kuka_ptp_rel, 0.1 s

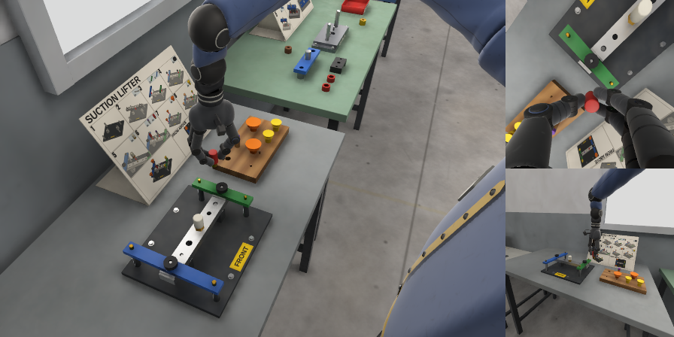R joints 109 26 -116 108 -68 9 115, 724 -70 155, 2 1 -100, 56 83 2, 12, tips 0 -18 176, 15 15 178, -15 17 178. Torso joints 755. Base. Camera 180 466 856, 43 -56 -71, -79 -61 0

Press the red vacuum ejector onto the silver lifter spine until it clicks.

PTP_REL {A1 0.14, A2 -1.90, A3 1.09, A4 0.61, A5 -0.33, A6 0.27, A7 2.63}
GRIP(0.0)
SET_middle({middle_x 0.0, middle_y -0.4, middle_z -1.0})
